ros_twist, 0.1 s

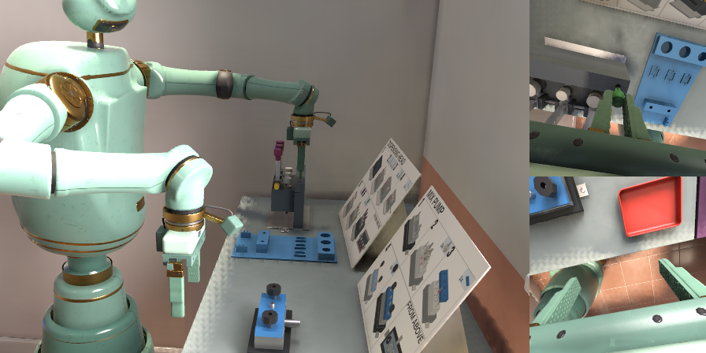R 367 -436 955, 0 0 -100, 0 -100 0, 110. L 544 311 982, 0 0 -100, 0 -100 0, 16. Base. Camera 562 -1246 1404, -8 96 -28, 100 9 2

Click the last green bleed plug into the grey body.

right_twist: {linear: {x: 0.000, y: 0.000, z: 0.000}, angular: {x: 0.00, y: 0.00, z: 0.00}}
right_gripper: {position: 0.110}
left_twist: {linear: {x: -0.001, y: -0.002, z: -0.023}, angular: {x: 0.00, y: 0.00, z: 0.00}}
left_gripper: {position: 0.000}
cmd_vel: {linear: {x: 0.000, y: 0.000}, angular: {z: 0.00}}
